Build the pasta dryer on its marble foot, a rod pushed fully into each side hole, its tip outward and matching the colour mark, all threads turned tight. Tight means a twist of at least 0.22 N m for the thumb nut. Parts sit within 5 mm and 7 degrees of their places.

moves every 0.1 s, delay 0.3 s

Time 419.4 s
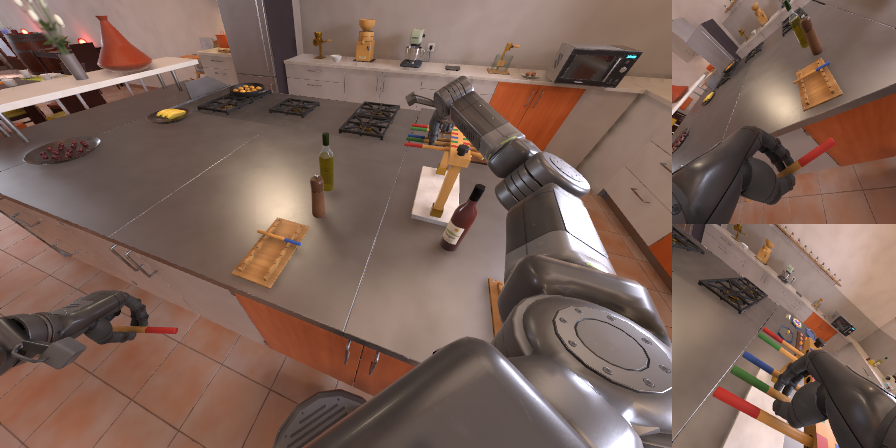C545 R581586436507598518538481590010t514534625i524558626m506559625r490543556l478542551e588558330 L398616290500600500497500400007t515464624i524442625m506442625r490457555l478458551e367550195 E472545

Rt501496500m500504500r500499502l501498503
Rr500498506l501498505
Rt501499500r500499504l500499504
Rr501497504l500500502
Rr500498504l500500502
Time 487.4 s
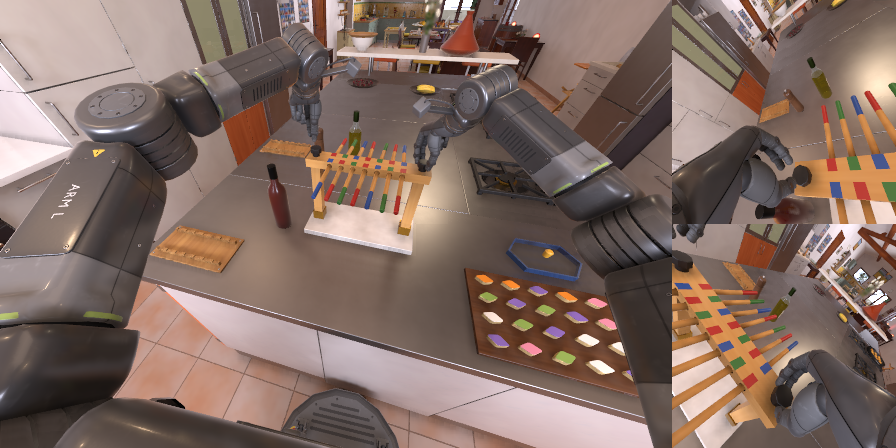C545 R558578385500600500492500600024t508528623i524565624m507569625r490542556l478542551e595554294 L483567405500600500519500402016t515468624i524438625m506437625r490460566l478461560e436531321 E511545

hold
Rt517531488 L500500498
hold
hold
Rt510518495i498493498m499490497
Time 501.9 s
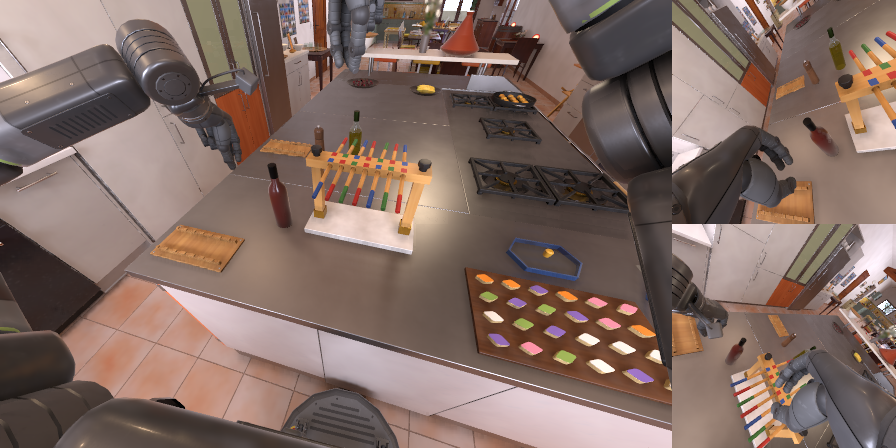C545 R504515350500600500466500594020t515530625i524564625m506564625r490540566l478539560e567514294 L441564363500600500519500402016t515468624i524438625m506437625r490460566l478461560e384535293 E511545

done
